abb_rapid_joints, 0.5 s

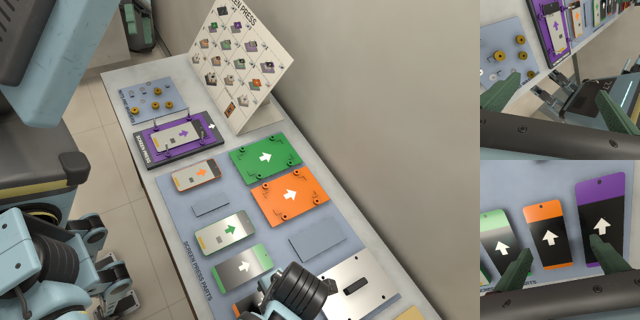R joints 131 91 -100 110 -89 91 26, 394 -511 912, 0 1 -100, -12 -99 -1, 84. L joints 127 58 -85 85 142 -95 -4, 485 263 1069, -30 -69 -66, -50 -48 72, 110. Torso joints 380. Base. Camera 219 -501 1631, 39 39 -83, 81 -58 10
T_ROB_R: MoveAbsJ [130.7,91.0,-99.9,109.9,-88.9,91.5,26.1], vmax, fine, tool0;
T_ROB_R: g_MoveTo 83.8;
T_ROB_L: MoveAbsJ [127.0,58.1,-85.0,85.3,141.9,-94.8,-3.8], vmax, fine, tool0;
T_ROB_L: g_MoveTo 110.0;
Set_torso [379.7];
Set_base [0.0,0.0,0.0];

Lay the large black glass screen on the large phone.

T_ROB_R: MoveAbsJ [128.5,94.0,-97.8,100.3,-90.0,91.7,13.4], vmax, fine, tool0;
Set_base [-0.2,0.0,0.0];
